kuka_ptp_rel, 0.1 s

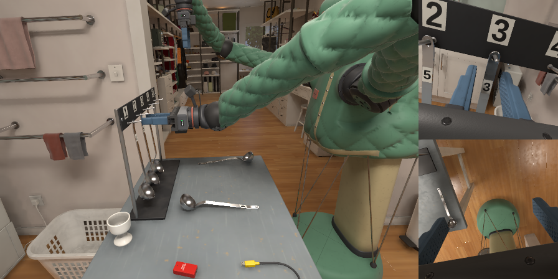R joints 107 27 -71 91 -73 115 -110, 739 -43 445, 0 0 -100, 0 -100 0, 110. L joints -44 125 28 124 -11 -60 -53, 830 361 229, 100 3 0, 3 -100 0, 31. Torso joints 546. Camera 636 1018 405, 2 -94 -35, -100 -1 -4

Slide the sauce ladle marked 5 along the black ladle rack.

; hold
